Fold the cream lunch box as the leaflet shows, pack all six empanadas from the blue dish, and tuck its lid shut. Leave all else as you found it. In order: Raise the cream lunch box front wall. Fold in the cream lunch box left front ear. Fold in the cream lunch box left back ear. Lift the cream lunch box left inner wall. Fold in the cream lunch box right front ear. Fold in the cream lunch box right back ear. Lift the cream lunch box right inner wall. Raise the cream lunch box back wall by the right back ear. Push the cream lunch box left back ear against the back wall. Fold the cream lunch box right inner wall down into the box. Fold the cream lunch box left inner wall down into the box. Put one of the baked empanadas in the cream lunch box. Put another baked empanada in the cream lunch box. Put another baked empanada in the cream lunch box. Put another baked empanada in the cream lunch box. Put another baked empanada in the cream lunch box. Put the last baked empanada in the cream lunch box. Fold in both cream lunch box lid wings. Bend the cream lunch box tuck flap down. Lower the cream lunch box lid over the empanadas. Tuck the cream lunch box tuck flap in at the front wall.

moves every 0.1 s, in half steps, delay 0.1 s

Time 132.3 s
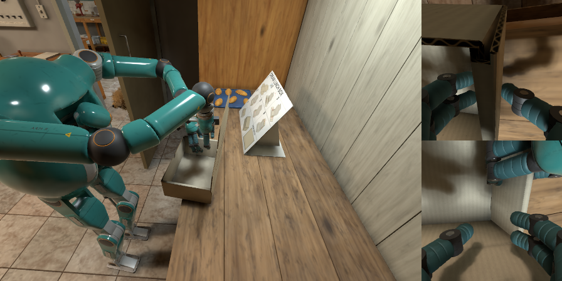C539 R501621401510597523509477597039t500472645i512528647m488528646e440574339 L490640413530593476526516595023t500516643i512476646m488478645e440579494

R505514521 L500500506493504499500t500493498i500509498m500507499
L502500504493502499500t500492497i500510497
Lt500491497i500511497m500508498
Lt500490497i500511497
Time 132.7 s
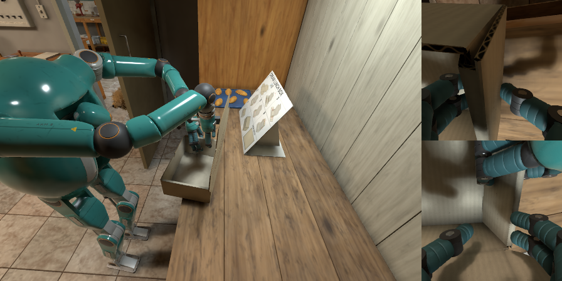C539 R502622404510597523509476597039t500472645i512528647m488528646e440574342 L490639414530591472528520594021t500516643i512477646m488479646e438580497

Lt500489496i500512496m500509497
Lt500488496i500513496m500510497
Lt500487495i500514496m500511497
hold
Lt500485494i500515495m500512496
hold
Lt500484493i500517494m500514495
hold
Lt500482493i500518494m500515495
hold
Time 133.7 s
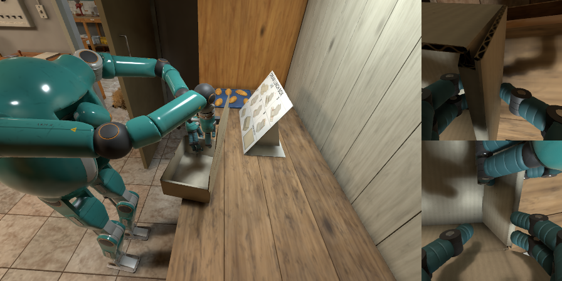C539 R502622404510597523509476597039t500472645i512528647m488528646e440574341 L490639414530591472528520594020t500515644i512477646m488480646e438580497

Lt500481491i500519493m500516494
hold
Lt500480490i500521492m500517493
hold
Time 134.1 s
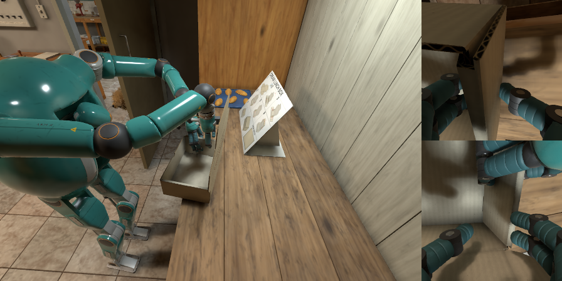C539 R502622404510597523509476597039t500472645i512528647m488528646e440574341 L490639414530591472528520594019t500514644i512478646m488480646e438580497

Lt500479489i500522491m500519493
hold
Lt500477488i500521491m500518493
hold
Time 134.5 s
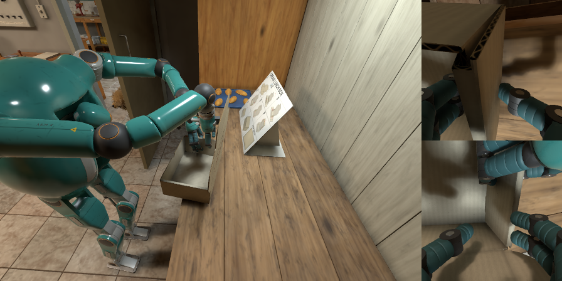C539 R502622404510597523509476597039t500472645i512528647m488528646e440574341 L490640414530591472528520594013t500513643i512482645m488483645e438580497

Lt500477488i500520492m500518493
Lt500477487i500520492m500518493
hold
Lt500477487i500518492m500518493
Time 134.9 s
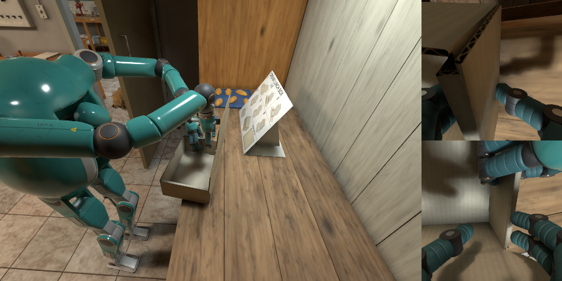C539 R502622404510597523509476597039t500472645i512528647m488528646e440574341 L490640414530591472528520594004t500508642i512487643m488487644e438580497

Lt500477487i500518493
hold
Li500519492m500519492
hold
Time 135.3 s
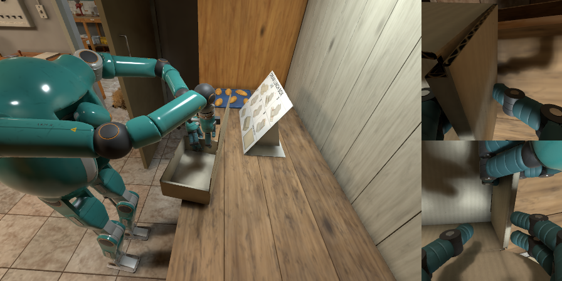C539 R502622404510597523509476597039t500472645i512528647m488528646e440574341 L490640414530591472528520594004t500508642i512487644m488487644e438580497

hold
R499512499
R497524497
R497526497
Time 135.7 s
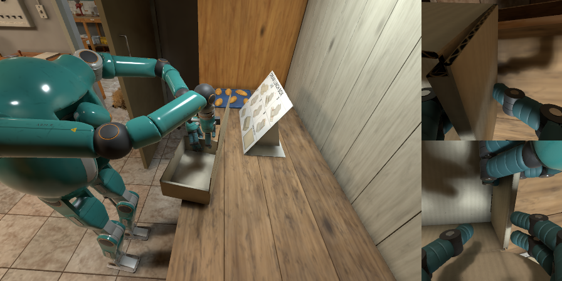C539 R501624403510597523509476597039t500472645i512528647m488528646e440576341 L490640414530591472528520594003t500508642i512487644m488487644e438580497

R499518499
R499510499
R499508499 Lt500476486i500520491
L500498500
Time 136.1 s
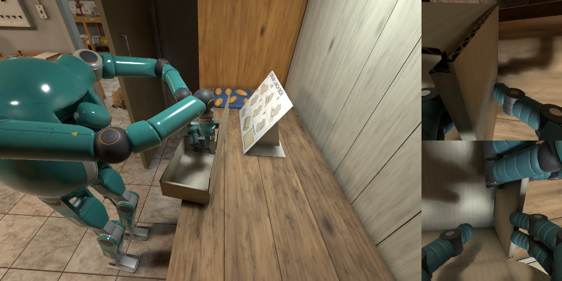C539 R501627403511597523509476597039t500472645i512527646m488528646e440577340 L490640414530591472528520594004t500508642i512488644m488487644e438580497

R500506500499500501500i500502501 L500498500
Rm500499501
Ri500503501
Lt500478487i500518491m500517492
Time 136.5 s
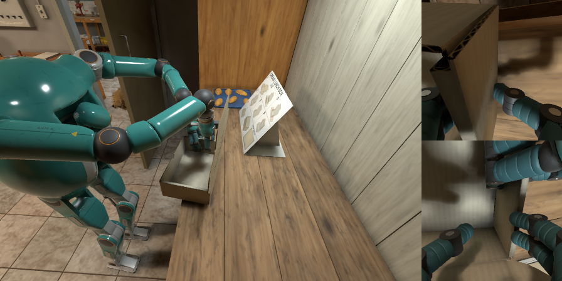C539 R501627403510597523509476597039t500472645i512527646m488528646e440577340 L490640414530591472528520594004t500508643i512488645m488487644e438580497

R501498501 Lt500483491i500514494m500513495
R502492504 Lt500488494i500510496m500509497
R502498504i500503501 Lt500491496i500508497m500507498
R499508501i500503501 Lt500493497i500506497m500505498
R499518499 Lt500494498i500505498m500504499
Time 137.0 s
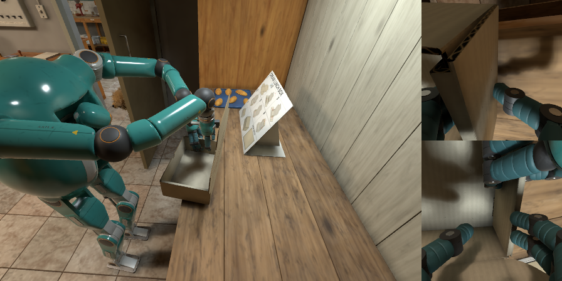C539 R501627404510597523509476597039t500472645i512527647m488528647e440577341 L490640414530591472528520594005t500509644i512487645m488487645e438580497

R500524497i500504501 Lt500494498i500504498
R498530496 L500500497507498498500t500495498i500503499m500503499
R498538493 L501502496517494497500m500502499
L500502494521492495500t500493498i500504499m500503499
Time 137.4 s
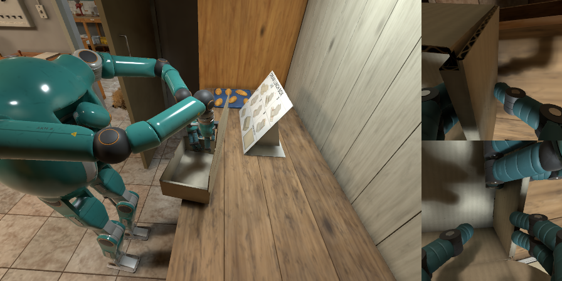C539 R501627403511596525509474596040t500472645i512527646m488530646e439578340 L490640414531592476527516595006t500510644i512487645m488487645e440579495

R498534496i500504501 L501502493520492497500t500494498
Ri500504501 L501500496513496498500
Rm500496501 Li500503499e507492493
Rm500495502
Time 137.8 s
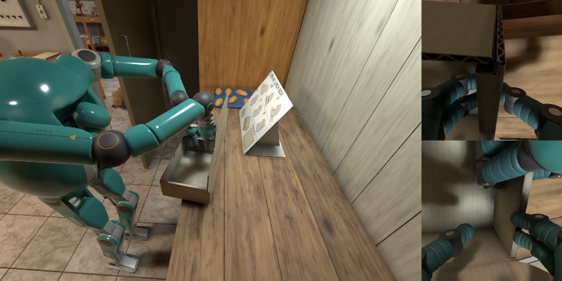C539 R501628403511596526508473596041t500472645i512528646m488531645e439579339 L490640414535593488523504597006t500510645i512487645m488487645e443578490

Ri500504502
Rm500494502
R497522497
R497514497m500493502 Lm500502500
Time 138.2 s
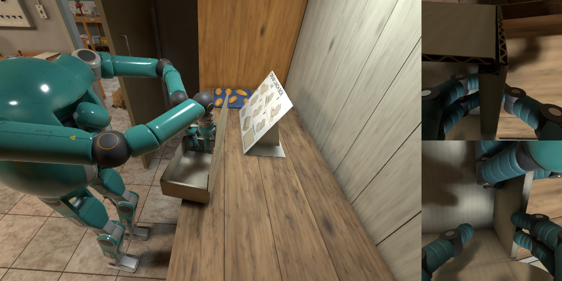C539 R501628403511596526509473596041t500472645i512528646m488531646e439579339 L490640414534593488523504597006t500510645i512487645m488487645e443578490

R499502499m500493502
R500488500m500492501 Li500502499
R500472500
R499460501i500502500m500497499e504468504 Lt500493497i500504499m500503499
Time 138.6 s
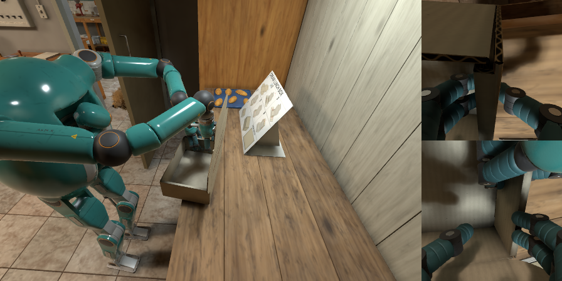C539 R501626403510597524509475597040t500472645i512531648m488525648e440577340 L490640414534593488523504597006t500509644i512487645m488487646e443578490

R499474499i500498499m500502499
R499492499i500497499m500504500 Lt500494498m500504499
Ri500497499
Rm500502500
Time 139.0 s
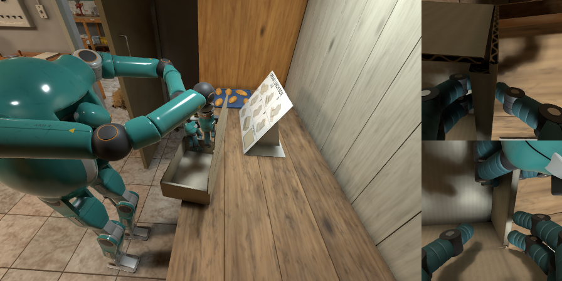C539 R501621402510597523509476597039t500472645i512529647m488527647e440573339 L490640413535593488523504597006t500509645i512486646m488486646e443578490

L500504500
hold
R500506500
Lt500493497i500506498m500505498
hold
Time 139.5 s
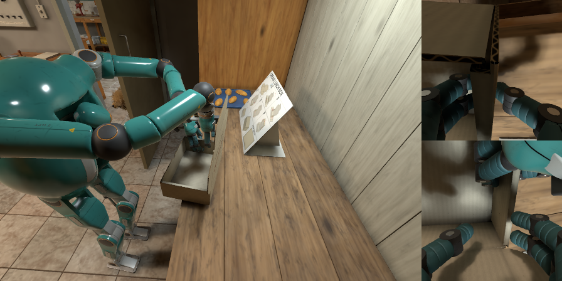C539 R501621402510597523509476597039t500472645i512528647m488527647e440574340 L491640413535593488523504597006t500509645i512486646m488486646e443578490

hold
R489490468500506497500 Lt500486493i500511496m500511496
R478476436500512492500 Lt500477487i500519492m500519492
R472474419498514493500 Lt500474483i500522489m500522489
R465476420497512497500 L500502503t500474483i500522489
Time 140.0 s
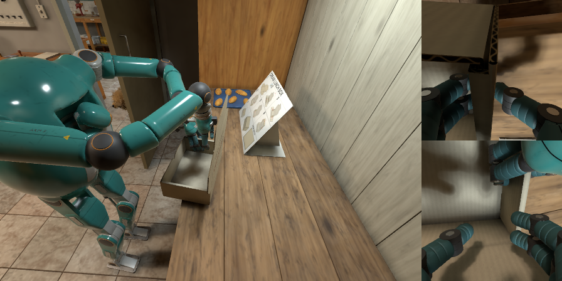C539 R498618393515596522514476596039t500472645i512528647m488528647e440576324 L490640413535593488523504597004t500508644i512487645m488487646e443578490

R457480421494508503500 L505502518500498500500m500522490
R451482421490506507500 L511502532i500522490
R443484421490504510500 L515502542500496500500
R435486420490504510500e475492427 L516502550
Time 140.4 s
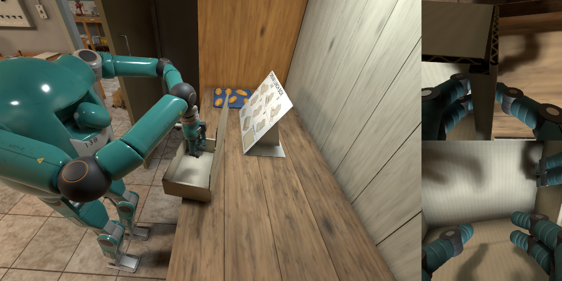C539 R488613376515598516520481596039t500472645i512528647m488528647e435576307 L492640418535593488522504598003t500507644i512487645m488487646e441577494

R434492418490504510500 L517502555500496500500
R434494418490504510500e465482426 L520502560501494501500
R437498418493504510500e460474423 L522502564501494501500
R441500420495502509500e454480426 L522500567500494500500
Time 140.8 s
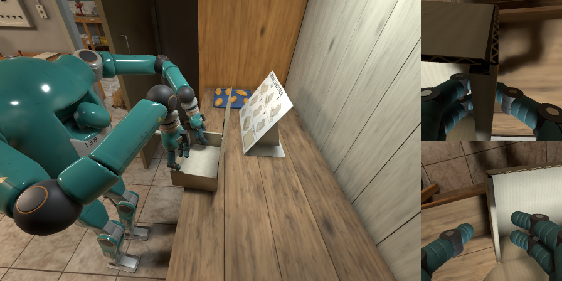C539 R473611357509599509524489596039t500472645i512528647m488528647e427572290 L497640431535593490518504598003t500507644i512487645m488487646e436575501

R440502418496502507500 L523500569500494500500
R441500417495502506500 L525500570500494500500
R441502417495502506500 L525500567500494500500
R441502420495502506500 L523500566500494500500
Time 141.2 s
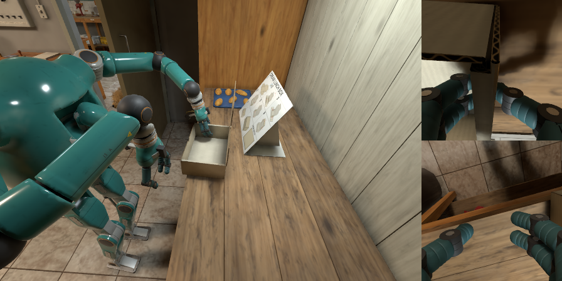C539 R459611339505600505527494596039t500472645i512528647m488528647e414570274 L502640446535593491514505599003t500507644i512487645m488487646e431573507

R441502417495502506500 L522500564500494500500
R440502415495502506500 L520500563
R441502417496502504500 L519500556501496499500
R447502425497502506500 L517500549503494500500
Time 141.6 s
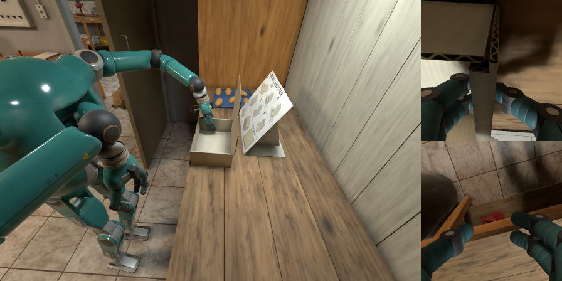C539 R444611318502600501528498596039t500472645i512528647m488528647e396566261 L508640461536593492510505599003t500507644i512487645m488487646e428572511

R466502454 L515500545
R490500485499500501500 L512500536500496500500
L508502521
hold
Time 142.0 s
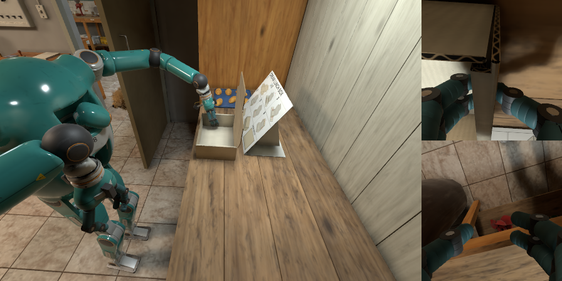C539 R440611312500600500529500596039t500472645i512528647m488527647e389563258 L510640469536593493507504600003t500507644i512487645m488487646e427571512

hold
R500502500
L500500500
hold
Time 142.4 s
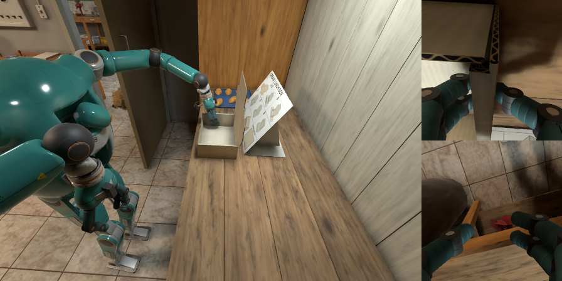C539 R440611312500600500529500596039t500472645i512528647m488527647e389563258 L510640469536593494507504600003t500507644i512487645m488487646e427571512

R501498501
L501500501
R500498500
hold
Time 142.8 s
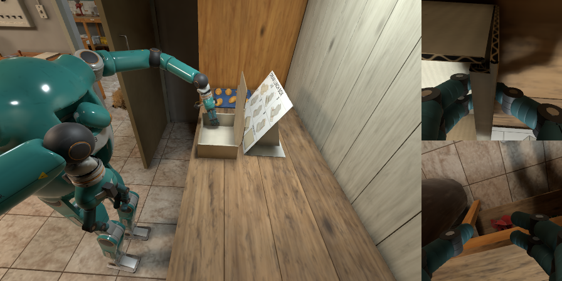C539 R440611312500600500529500596039t500472645i512528647m488527647e390563258 L511640469536593494507504600003t500507644i512487645m488487646e427571512

hold
hold
Rt500491501i500508500m500509500 L500500500506500500500t500486493i500511496m500512496
Rt500490501i500509500m500510500 L501498501510500498500t500499500i500501500m500501500e508490494
Rt500492500 L500498500507500498500t500501500i500499500m500499500
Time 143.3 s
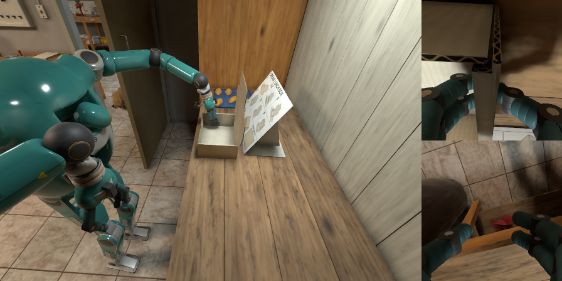C539 R440611312500600500529500596054t500464646i512535647m488535647e390563258 L511639469537593498507500600006t500509645i512486646m488486646e427570511

L500494500t500502500i500498500m500497500
L500470500t500503499i500497500m500496500
L500442500t500510500i500492500m500492500
L500432500t500520500i500483500m500485500
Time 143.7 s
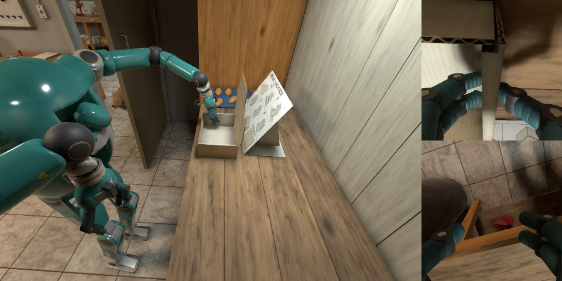C539 R440611312500600500529500596058t500462645i512537647m488537647e390563258 L511633469537593498507499600014t500514644i512482646m488482646e427567512

L500434500t500524501i500479500m500480500
L500442500i500485500m500486500
L500448500501502501500i500493500m500492500
L496454502502508507500
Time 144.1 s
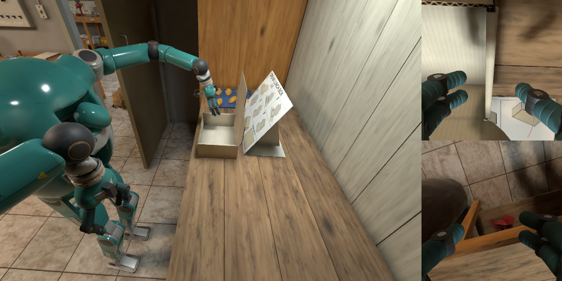C539 R440611312500600500529500596058t500462645i512537647m488537647e390563258 L510618469536593498509499600056t500537645i512464646m488464647e427562513

L489460506503514511500
L471462516505520515500t500501500
L451464528506524520500
L429466540505526521500
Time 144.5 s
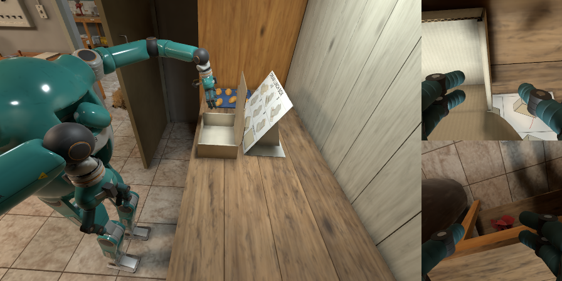C539 R440611312500600500529500596058t500462645i512537647m488537647e390563258 L504611473526597497522497598057t500538645i512464646m488464647e425557514

L408470551505526521500
L391474560505526521500
L379476567506526522500
L366482575506526522500
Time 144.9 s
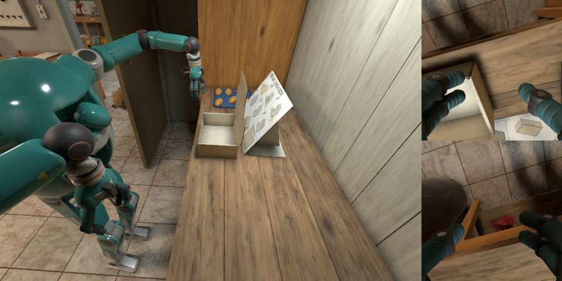C539 R440611312500600500529500596058t500462645i512537647m488537647e390563258 L480605486510599498542497591057t500538645i512464646m488463647e408549523

L370486570505526521500
L416492545503516514500
L472498515
hold
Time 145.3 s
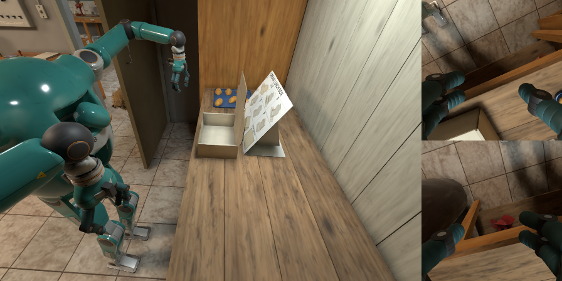C539 R440611312500600500529500596058t500462645i512537647m488537647e389563258 L462603496501600500553499585057t500538645i512464646m488463647e393542527

L503502500
hold
hold
L500498500
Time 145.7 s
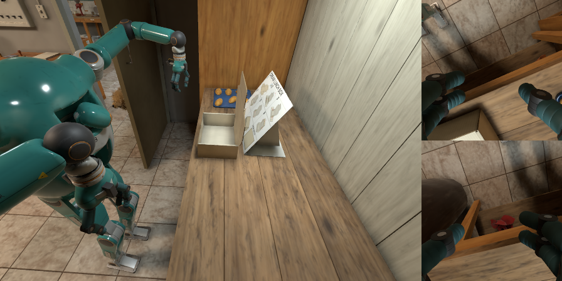C539 R440611312500600500529500596058t500462645i512537647m488537647e390563258 L462603496500600500552499585057t500538645i512464646m488463647e394542527

R500498500
hold
hold
R499500499
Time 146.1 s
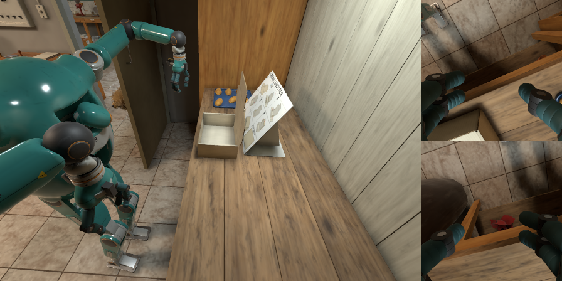C539 R440611312500600500529500596058t500462645i512537647m488537647e390563258 L462603496500600500552499585057t500538645i512464646m488463647e394542527

hold
B500501500
B501504499
B503509498
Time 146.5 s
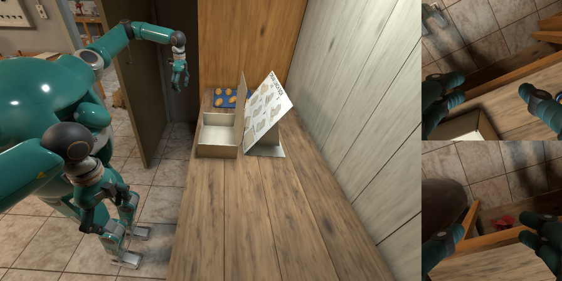C539 R440611313500600500529500596058t500462645i512537647m488537647e389563259 L463603497500600501553499585057t500538645i512464646m488463647e394542528

B505514498
L502502504 B506518497
B508522496
B509526495
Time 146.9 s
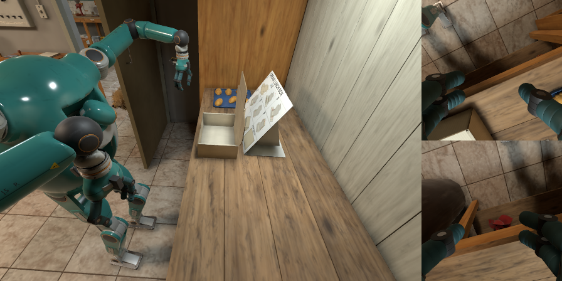C539 R442611319500600500530500595058t500462645i512537647m488537647e392563266 L467603503500600501553499585057t500538645i512464646m488463647e399542535

B510529495
B511531494
B511533494
B512535493
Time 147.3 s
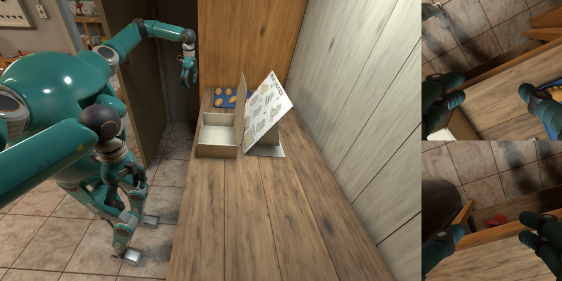C539 R447611331500600500532500595058t500462645i512537647m488537647e396563278 L475603515500600501555499584057t500538645i512464646m488463647e407542547

B512536493
B512537493
B512536494
B512535494
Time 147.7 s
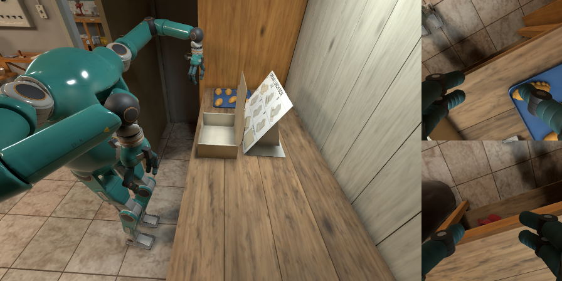C539 R454611346500600500534500594058t500462645i512537647m488537647e400563293 L486603529500600500557500582057t500538645i512464646m488463647e418542562

B512534494
B511532494
B510529494
B509526495
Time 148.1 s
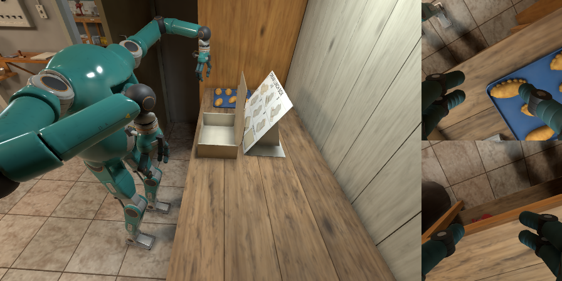C539 R460611358500600500535500593058t500462645i512537647m488537647e405563306 L495603540500600500558500581057t500538645i512464646m488463647e428542574

B508523496
B507519497
B505515497
B503511498
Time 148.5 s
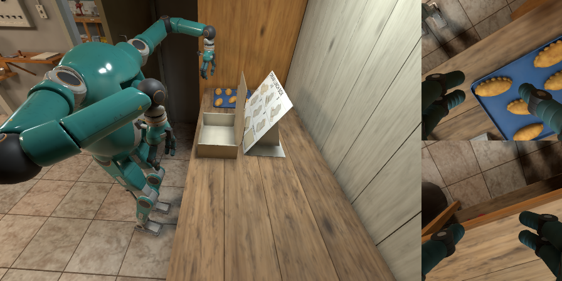C539 R463611365500600500536500593058t500462645i512537647m488537647e408563314 L500603547500600500559500581057t500538645i512464646m488463647e434542582

R499500499 B502506499
hold
B500500500
B500501500
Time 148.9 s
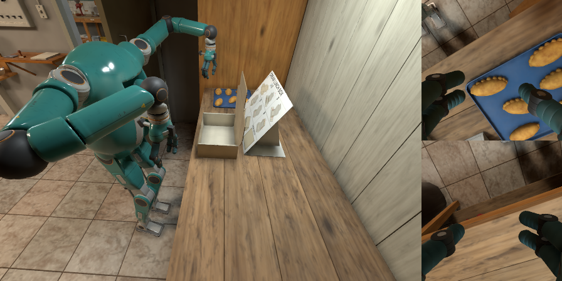C539 R463611365500600500536500593058t500462645i512537647m488537647e409563315 L501603547500600500559499581057t500538645i512464646m488463647e435542583

B501503499
B501504499
B502504499
B502505499
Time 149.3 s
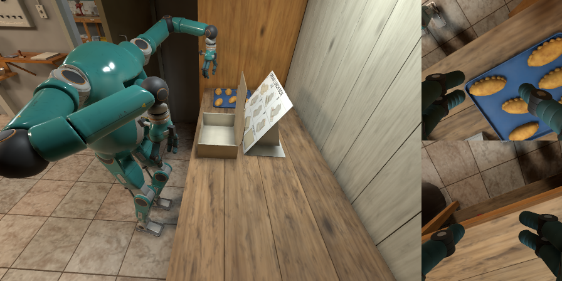C539 R464611367500600500537500593058t500462645i512537647m488537647e409563317 L502603548500600500559499581057t500538645i512464646m488463647e436542584

B502506499
B502507499
B502507499
B502507499
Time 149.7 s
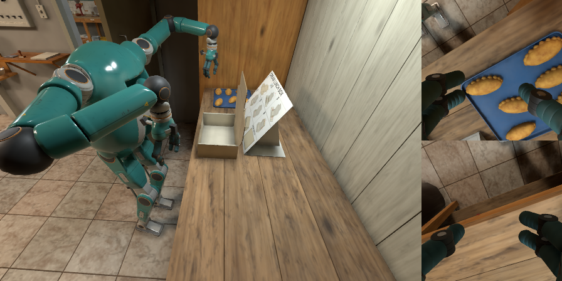C539 R465611369500600500537500593058t500462645i512537647m488537647e410563319 L503603551500600500559499580057t500538645i512464646m488463647e438542587

B503508498
B503509498
B503509498
B503509499
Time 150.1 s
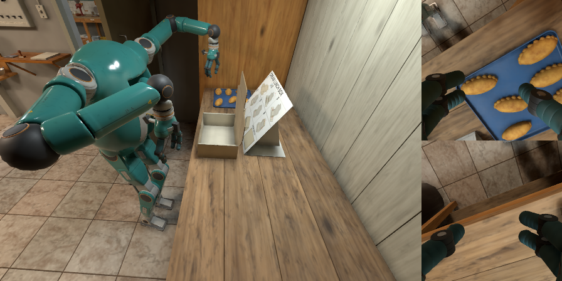C539 R467611372500600500538500593058t500462645i512537647m488537647e411563323 L506603554500600500560499580057t500538645i512464646m488463647e440542590

B503510499
B503510498
B504510498
B504510498
